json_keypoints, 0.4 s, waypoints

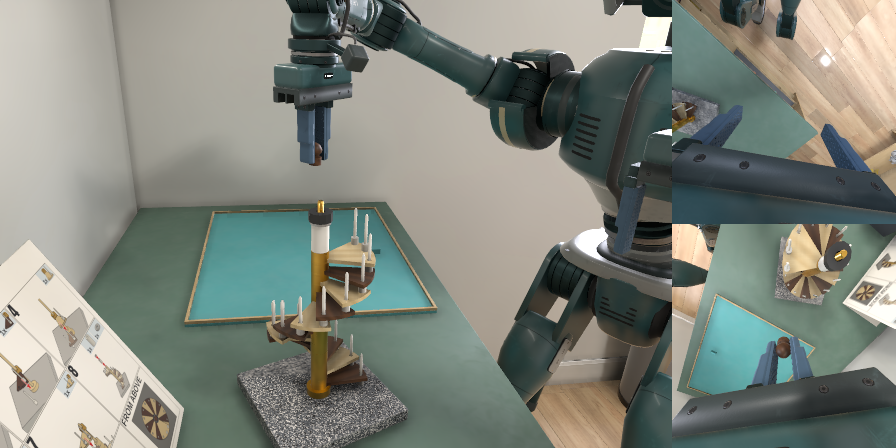R 519 -259 333, 0 0 -100, 98 22 0, 18. L 379 174 292, 0 0 -100, 0 100 0, 110. Base. Camera 936 307 504, -59 -72 -37, -78 62 2
{"right": {"points": [519.6, -258.4, 452.7, 500.7, -262.8, 332.8, 538.1, -254.5, 332.7]}, "left": {"points": [378.6, 173.6, 411.7, 378.7, 238.7, 291.8, 378.9, 108.7, 291.6]}, "base": [0.0, 0.0, 0.000]}

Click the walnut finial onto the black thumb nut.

{"right": {"points": [570.3, -180.2, 458.4, 560.6, -182.8, 338.4, 580.4, -178.0, 338.4]}, "left": {"points": [378.5, 173.6, 411.8, 378.6, 238.6, 291.8, 378.7, 108.6, 291.8]}, "base": [0.1, 0.0, 0.000]}
